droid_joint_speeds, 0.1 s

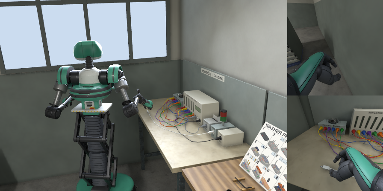R joints -42 22 18 133 -6 -55 98, 332 -402 60, 55 17 -82, 30 -96 0, 14, tips 15 26 124, 15 67 126, 7 43 75, -10 40 66, -21 39 60. L joints -36 13 0 144 -37 -91 122, 281 364 100, 57 15 -81, 27 -96 2, 13, tips 15 -27 125, 15 -66 125, 6 -43 74, -10 -40 66, -22 -39 60. Torso joints 361. Base. Camera -1769 -697 850, 94 15 -30, 14 -99 -5

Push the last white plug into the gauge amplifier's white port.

[0.12, -0.06, -0.12, -0.16, -0.12, 0.07, 0.01, 0.86, 0.000, 0.000, 0.000, 0.000, 0.000, 0.000, 0.000, 0.000, 0.000, 0.000, 0.000, 0.000, 0.000, 0.000, 0.000, -0.01, 0.00, -0.01, 0.01, -0.01, 0.00, 0.00, 0.87, 0.000, 0.000, 0.000, 0.000, 0.000, 0.000, 0.000, 0.000, 0.000, 0.000, 0.000, 0.000, 0.000, 0.000, 0.000, 0.000, 0.000, 0.000, 0.00]
